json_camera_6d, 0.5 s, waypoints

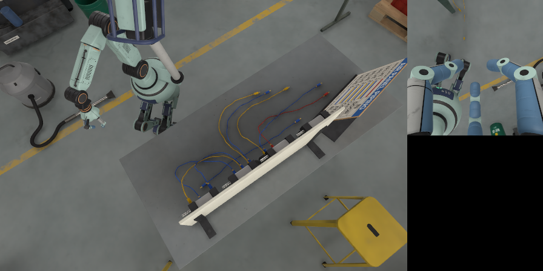R -583 -65 1329, 2 48 88, -91 -36 21, 41, tips 0 -28 147, 25 14 147, -25 14 147. Base. Camera 2083, -8 -36 -93
{"arm": {"position": [-0.583, -0.065, 1.329], "rotation": [-0.418, 0.802, -0.426, -0.908, -0.360, 0.214], "gripper": 0.041, "thumb": [0.000, -0.028, 0.147], "index": [0.025, 0.014, 0.147], "middle": [-0.025, 0.014, 0.147]}, "base": [0.000, 0.000, 0.000]}

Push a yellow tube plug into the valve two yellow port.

{"arm": {"position": [-0.556, 0.018, 1.488], "rotation": [-0.305, 0.863, -0.403, -0.951, -0.256, 0.173], "gripper": 0.040, "thumb": [0.000, -0.029, 0.147], "index": [0.025, 0.014, 0.147], "middle": [-0.025, 0.014, 0.147]}, "base": [0.000, 0.000, 0.000]}
